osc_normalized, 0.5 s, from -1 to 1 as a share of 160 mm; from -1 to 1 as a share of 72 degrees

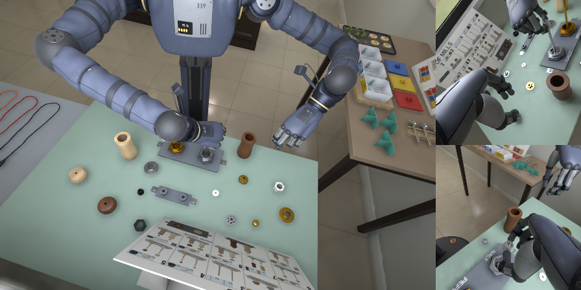R 437 64 156, -41 -5 -91, -12 99 0, 9, tips 17 29 106, 18 63 108, 6 45 66, -10 42 59, -21 41 53. L 472 298 193, 0 0 -100, -64 77 0, 27, tips 15 -26 124, 24 -68 125, 6 -68 125, -10 -41 66, -21 -39 59. Base. Camera 847 41 711, -55 8 -83, 1 100 9

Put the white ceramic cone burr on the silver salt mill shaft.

[-0.004, -0.001, -0.126, 0.000, 0.000, 0.000, 0.89, 0.000, 0.000, 0.000, 0.000, 0.000, 0.000, 0.000, 0.000, 0.000, 0.000, 0.000, 0.000, 0.000, 0.000, 0.000, 0.000, 0.000, 0.000, 0.000, 0.000, 0.000, 0.44, 0.000, 0.000, 0.000, 0.000, 0.000, 0.000, 0.000, 0.000, 0.000, 0.000, 0.000, 0.000, 0.000, 0.000, 0.000, 0.000, 0.000, 0.000]
